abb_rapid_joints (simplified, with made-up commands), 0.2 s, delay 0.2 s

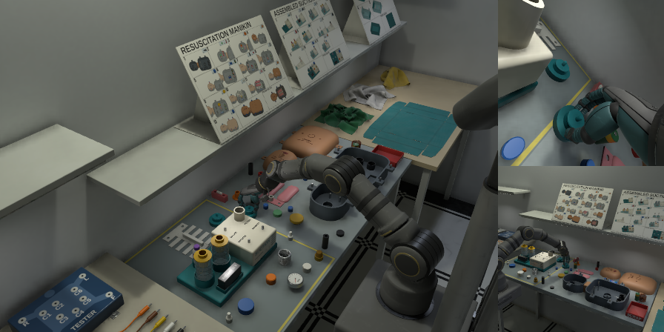R joints 8 55 -13 69 49 28 -56, 655 -113 28, 0 0 -100, 100 9 0, 32, tips 13 16 105, 20 60 106, 6 61 106. Torso joints 515. Base. Camera -68 885 1018, 49 -68 -55, -81 -58 0
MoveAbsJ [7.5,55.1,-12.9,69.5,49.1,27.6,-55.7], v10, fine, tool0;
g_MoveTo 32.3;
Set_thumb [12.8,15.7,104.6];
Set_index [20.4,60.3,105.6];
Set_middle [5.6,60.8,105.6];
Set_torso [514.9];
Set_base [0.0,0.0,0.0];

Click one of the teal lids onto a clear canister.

MoveAbsJ [5.3,51.1,-15.6,70.5,46.9,30.6,-52.0], v100, fine, tool0;
g_MoveTo 13.8;
Set_thumb [14.1,35.2,100.3];
Set_index [19.2,52.4,103.2];
Set_middle [5.4,51.2,102.1];
Set_base [-0.1,0.0,0.0];
